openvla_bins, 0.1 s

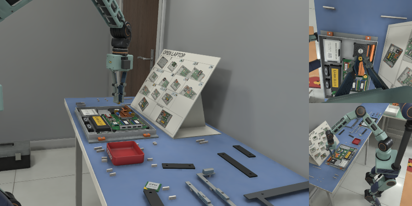R -152 -22 1167, -6 97 23, 72 -12 69, 14. Base. Camera 329, 7 -97 -23

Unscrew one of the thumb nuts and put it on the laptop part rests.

126 125 141 125 165 137 0 128 128 128
